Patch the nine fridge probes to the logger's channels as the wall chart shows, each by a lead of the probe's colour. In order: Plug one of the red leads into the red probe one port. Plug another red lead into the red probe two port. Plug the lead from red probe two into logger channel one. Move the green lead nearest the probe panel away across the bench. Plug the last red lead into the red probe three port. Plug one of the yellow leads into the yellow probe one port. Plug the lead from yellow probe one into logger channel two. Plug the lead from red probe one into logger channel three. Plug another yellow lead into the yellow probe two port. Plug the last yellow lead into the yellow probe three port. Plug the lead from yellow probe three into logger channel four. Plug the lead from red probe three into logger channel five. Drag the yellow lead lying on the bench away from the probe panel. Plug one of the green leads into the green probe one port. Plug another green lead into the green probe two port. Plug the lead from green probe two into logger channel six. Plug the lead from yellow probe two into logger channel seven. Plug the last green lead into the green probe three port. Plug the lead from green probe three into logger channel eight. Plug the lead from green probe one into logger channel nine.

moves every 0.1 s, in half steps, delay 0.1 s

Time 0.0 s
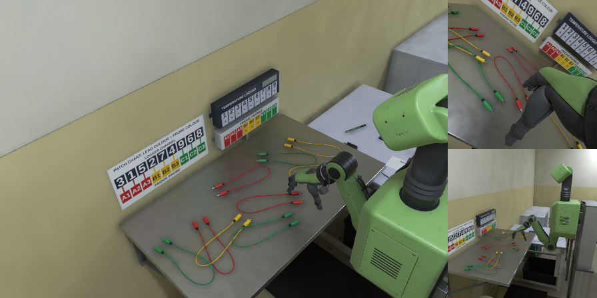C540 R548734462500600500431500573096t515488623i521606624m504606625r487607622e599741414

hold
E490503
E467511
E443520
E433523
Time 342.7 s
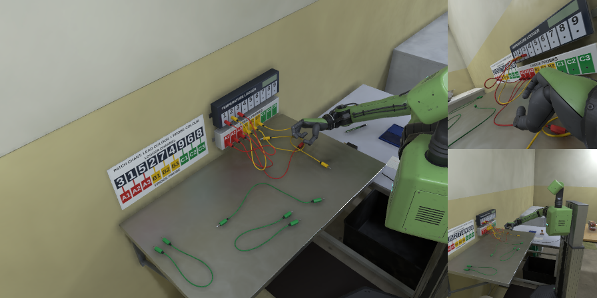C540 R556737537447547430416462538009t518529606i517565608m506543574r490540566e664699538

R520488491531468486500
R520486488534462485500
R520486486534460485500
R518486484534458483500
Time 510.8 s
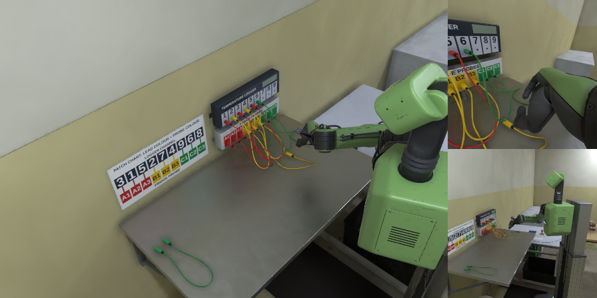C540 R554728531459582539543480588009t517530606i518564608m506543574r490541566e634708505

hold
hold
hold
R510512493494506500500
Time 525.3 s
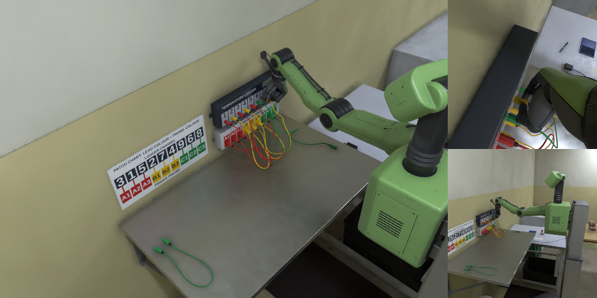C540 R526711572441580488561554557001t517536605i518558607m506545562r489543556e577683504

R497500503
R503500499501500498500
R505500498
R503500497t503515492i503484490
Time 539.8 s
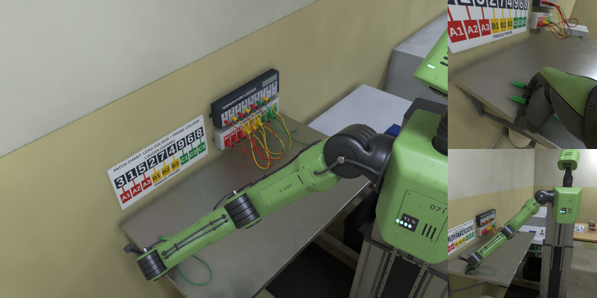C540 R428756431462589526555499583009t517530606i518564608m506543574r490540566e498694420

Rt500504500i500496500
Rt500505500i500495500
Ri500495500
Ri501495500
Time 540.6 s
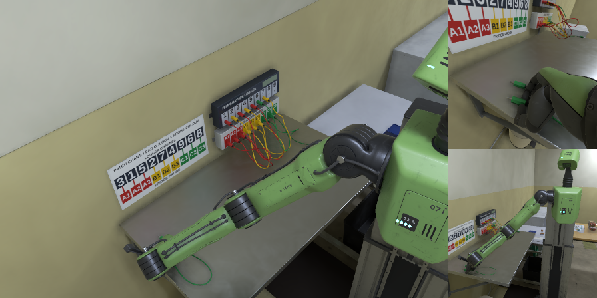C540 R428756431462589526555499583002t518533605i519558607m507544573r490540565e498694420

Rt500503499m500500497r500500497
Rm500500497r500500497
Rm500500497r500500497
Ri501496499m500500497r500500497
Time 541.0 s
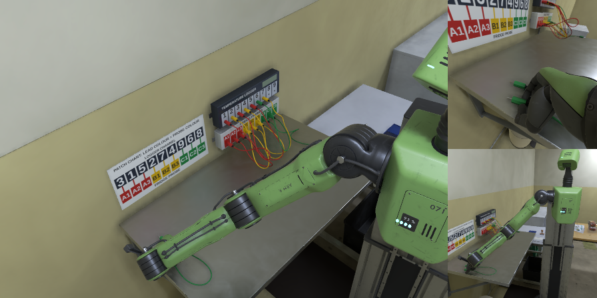C540 R428756431462589526555499583002t518534606i518558607m507544569r490540561e498694420

hold
R500498500t501505498i501495498m500500497r500501498
R500482500503500499500t501508496i501491495
R500464500504500500500t501510495i501490494m500501498r500501499
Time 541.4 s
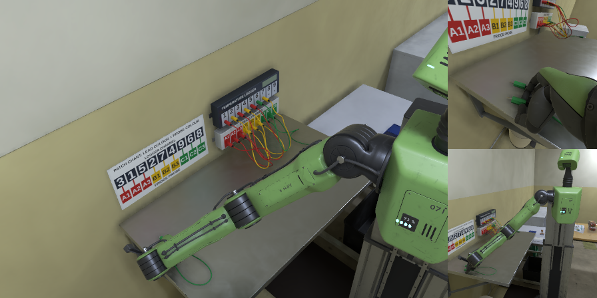C540 R428756431462589526555499583002t518534606i519558608m507544565r490541558e498694420

R498448499507500499500t501511495i502489495m500501498r500501499
R500442496507498499500
R508446477506484501500r500501499
R523460454503466502500t502512494i502489494r500501499
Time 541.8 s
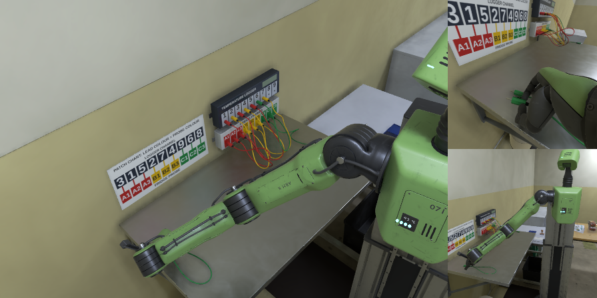C540 R427745430461587530554495584001t517534606i518557608m507545563r490542557e498693425

R541476434499452502500
R558490425494446499500t502515492i503487492
R576498421492442498500t502517491i503485490
R588500423490442494500t503519489i504483488
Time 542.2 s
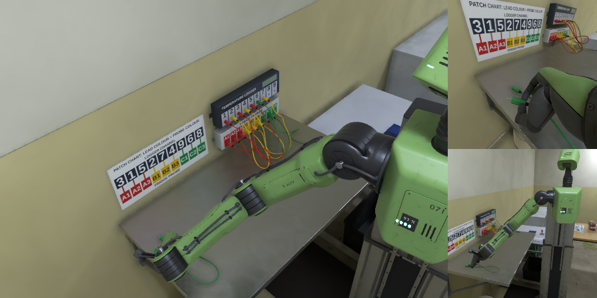C540 R437740416453587513521497598001t518535606i518557608m507545563r490543556e508697436

R599496429488446493500t503521487i504481486
R604490436488450493500t504523485i505479484
R607484443486452492500
R610480449486454492500
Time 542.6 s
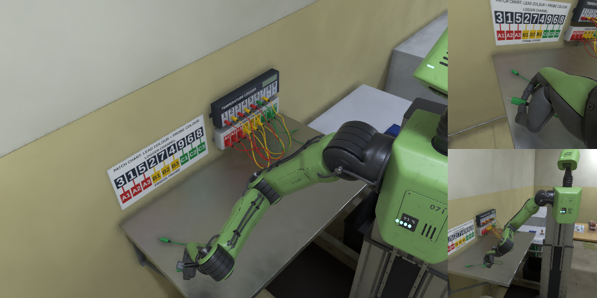C540 R457739401456589488483505598001t518535606i518557608m507545563r490543556e519699447

R608476457486460492500
R599474466486464492500
R578476475488472493500
R555482483491482495500
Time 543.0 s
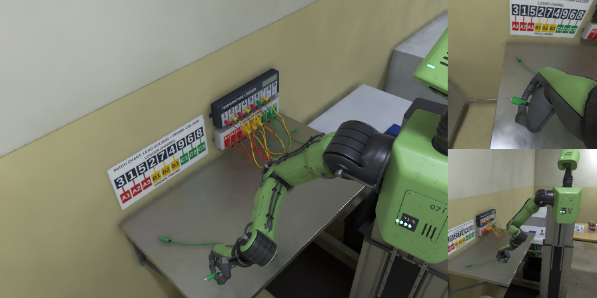C540 R479733393467589468457516589001t518535606i518557608m507545563r490543556e528698455

R529492489
R510498494499496497500t503519489i504482488m500501499r500501499
Rt502515492i503485491m500501498
Rt502510495i502489494
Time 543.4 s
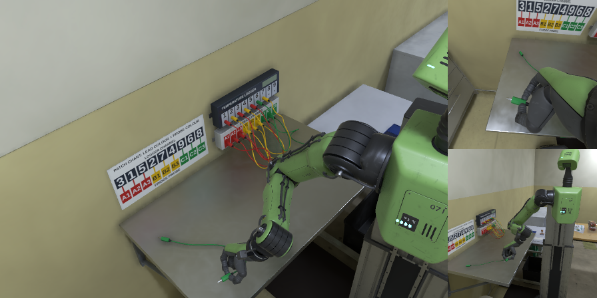C540 R485731391471589464452519586001t518535606i518557608m507545562r490543555e530698456

hold
Rm500500501
B497500495
B488500482
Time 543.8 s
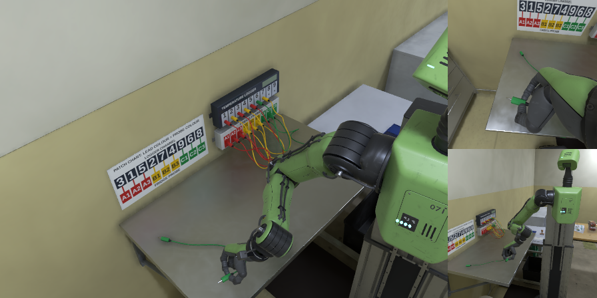C540 R485731391471589464452519586002t518535606i518557608m507546561r490544555e530698456

R503500504 B475501464
B465502448
B459502439
B459502440
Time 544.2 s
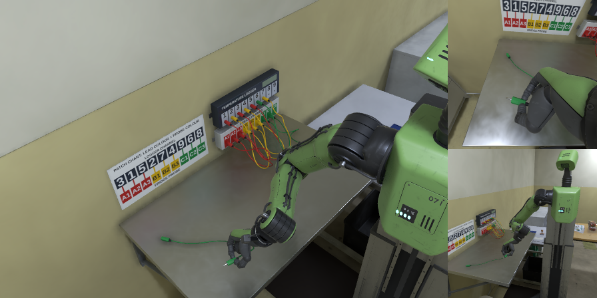C540 R492731413467589468462519591002t518535606i518557608m507546562r490544555e548698475

B463502447
R497500495 B473501461
B486500480
B497500492
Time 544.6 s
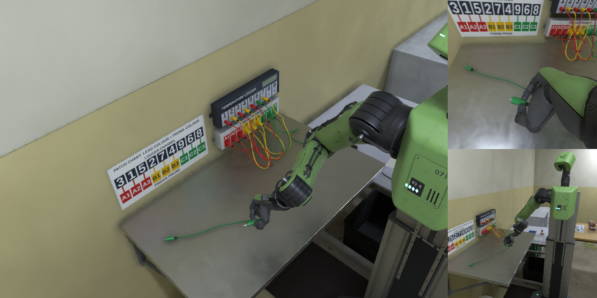C540 R507731438462588472475519595002t518535606i518557608m507546562r490544555e566698490

R491502494 B501500492
B501500484
B500500475
B500500466
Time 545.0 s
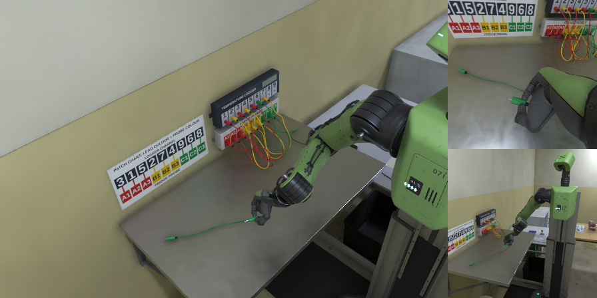C540 R506731441462589474478518596002t518535606i518557608m507546562r490544555e569698491

B500500458
R500500500 B500500451
R500500500 B500500445
B500500439
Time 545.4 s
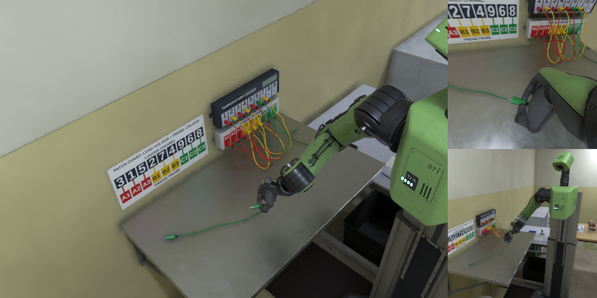C540 R512731456459589479490519598002t518535606i518557608m507546562r490544555e581698498

B500500434
B500500429
R500500500500502500500 B500500424
B500500420
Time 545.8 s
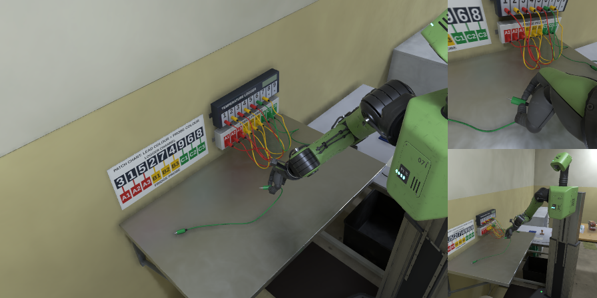C540 R523731476455589488510519598002t518535606i518557608m507546562r490544555e600698504

B500500417
B500500415
B500500414
B500500414
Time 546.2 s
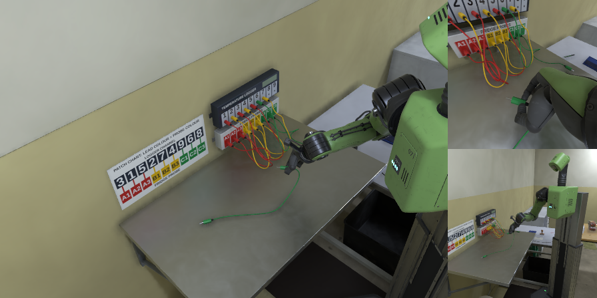C540 R542731498454589499534519592002t518535606i518557608m507546562r490544555e624698506

B500500414
B500500415
B500500416
B500500419
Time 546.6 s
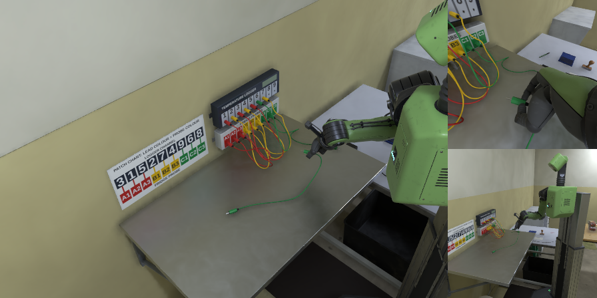C540 R567731514455589511556519581002t518535606i518557608m507546562r490544555e647698502

B500500423
B500500427
B500500432
B500500438
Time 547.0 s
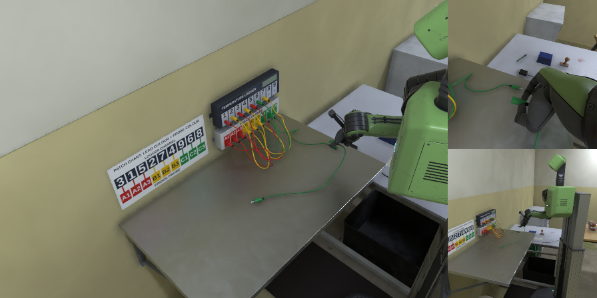C540 R591731523458589520572519567002t518535606i518557608m507546562r490544555e666698494

B500500444
B500500451
B500500458
B500500466
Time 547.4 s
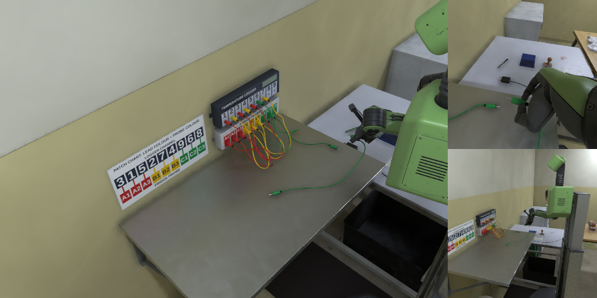C540 R609731526462589527582519554002t518535606i518557608m507546562r490544555e678698486

B500500473
R497498501 B500500481
B500500490
R497500501500498500500
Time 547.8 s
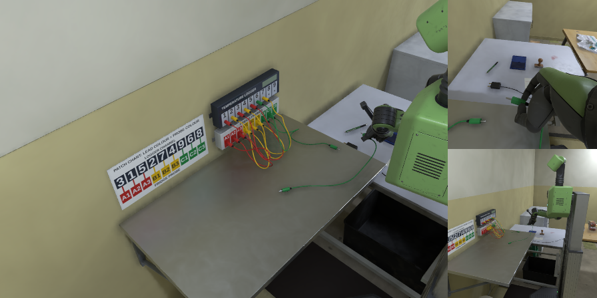C540 R618731527464589529586519548002t518535606i518557608m507546562r490544555e683698482

hold
hold
hold
R481496513501500503500
